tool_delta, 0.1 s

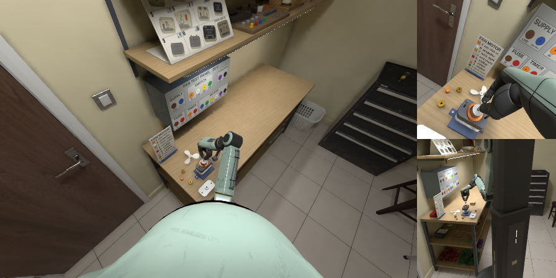R -26 783 485, -13 99 -7, -73 -5 68, 0, tips 19 44 149, 22 65 151, 8 54 76, -14 52 68. Base. Head 5 52. Camera 956, 0 79 61, 100 0 0

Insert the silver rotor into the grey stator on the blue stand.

R500500499500500500500t505517494i503483493m500500500r500500500 B500500500 E501500
